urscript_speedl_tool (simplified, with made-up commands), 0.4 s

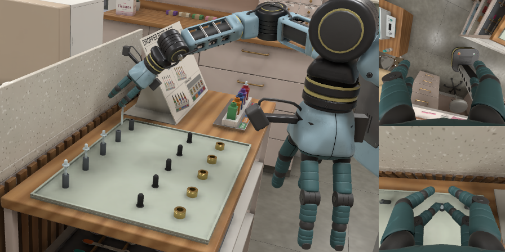R -152 457 1299, -63 76 14, 21 0 98, 23, tips 19 -20 131, 19 20 131, -19 10 132, -19 -10 132. L 174 297 511, 0 100 0, -6 0 100, 112, tips 19 66 131, 19 -66 131, -19 -66 131, -19 66 131. Base. Camera 1459, 4 38 93, 99 -10 0

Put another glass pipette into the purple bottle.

right: speedl(in_tool([-0.094, 0.165, -0.143, -0.09, 0.00, 0.11]), a=5)
right: rq_move(202)
right: set_thumb([0.000, 0.000, 0.000])
right: set_index([0.000, 0.000, 0.000])
right: set_middle([0.000, 0.000, 0.000])
right: set_ring([0.000, 0.000, 0.000])
left: speedl(in_tool([-0.001, 0.001, -0.001, 0.00, 0.00, 0.00]), a=5)
left: rq_move(0)
left: set_thumb([0.000, 0.000, 0.000])
left: set_index([0.000, 0.000, 0.000])
left: set_middle([0.000, 0.000, 0.000])
left: set_ring([0.000, 0.000, 0.000])
set_base([0.000, 0.000, 0.000])
